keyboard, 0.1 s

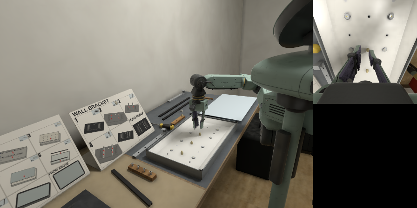R 191 473 918, 0 100 0, 79 0 -61, 21. Base. Camera 548, -3 34 94, 100 9 0

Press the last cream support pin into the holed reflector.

> a5 r6 w24
